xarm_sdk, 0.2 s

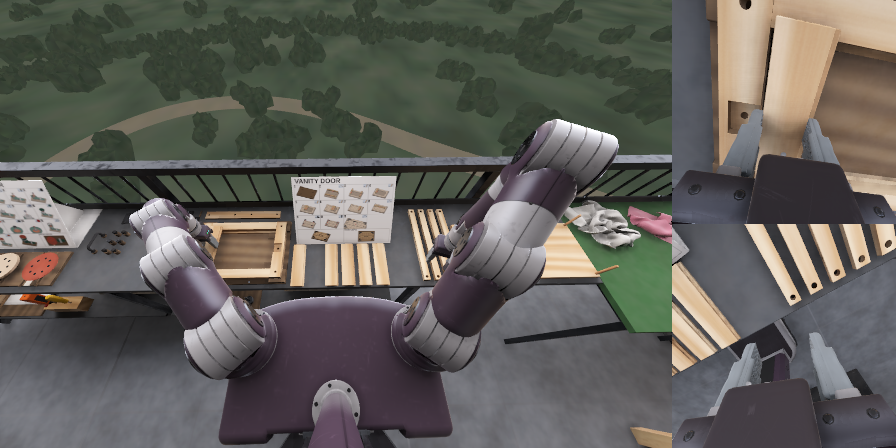R 304 -358 195, 1 0 -100, -33 -94 0, 53. L 456 521 60, 2 -2 -100, -1 -100 2, 44. Base. Camera 13 -1 906, 53 -1 -85, -3 -100 0
right.set_servo_cartesian([303.6, -358.4, 195.2, -179.8, -0.4, -19.4])
right.set_gripper_position(481)
left.set_servo_cartesian([455.7, 520.9, 60.1, 179.1, -1.3, -0.7])
left.set_gripper_position(398)
base.move(0.0, 0.0, 0.0)

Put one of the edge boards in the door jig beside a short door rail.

right.set_servo_cartesian([303.2, -358.5, 195.4, -179.7, -0.4, -19.4])
left.set_servo_cartesian([448.1, 521.7, 57.0, 178.6, -2.8, -0.7])
left.set_gripper_position(309)
base.move(0.1, 0.0, 0.0)
